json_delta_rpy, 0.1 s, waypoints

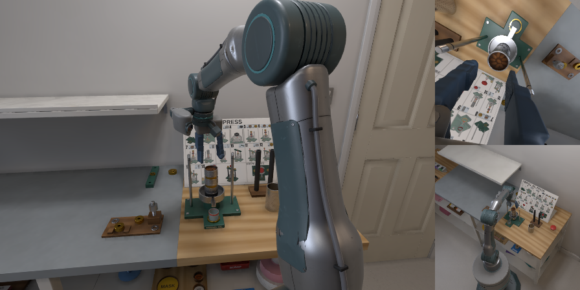R 537 158 203, 15 4 -99, -25 97 0, 55. Base. Camera -180 167 515, 93 -8 -35, -9 -100 -1

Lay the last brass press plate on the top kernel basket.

{"arm": {"position": {"x": 34.1, "y": 20.0, "z": 10.7}, "rotation": {"roll": -0.7, "pitch": -4.3, "yaw": -2.2}, "grip": 0.63}, "base": {"forward": 0.1, "left": 1.0, "turn_left": 0.0}}
